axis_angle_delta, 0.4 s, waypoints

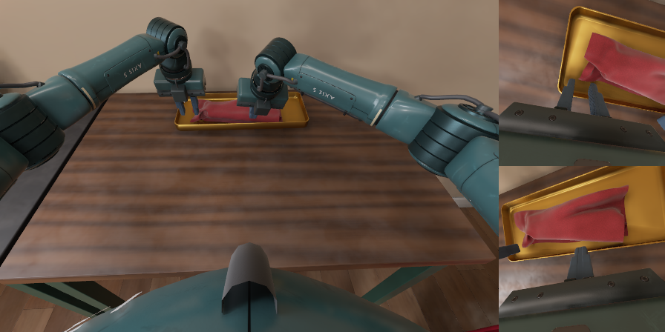R 636 -11 60, 46 18 -87, 10 -98 -15, 0. L 660 165 54, 25 2 -97, 4 -100 -1, 26. Base. Head 0 48. Camera 108 0 436, 67 0 -74, 0 -100 0

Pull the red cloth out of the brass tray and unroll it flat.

right position: 0.3 0.6 -0.3; rotation: 0.60 0.61 0.53 0.9
left position: 0.4 -0.1 -1.1; rotation: 0.98 0.16 -0.07 0.5; gripper: 3.2
base: 0.0 0.0 0.0
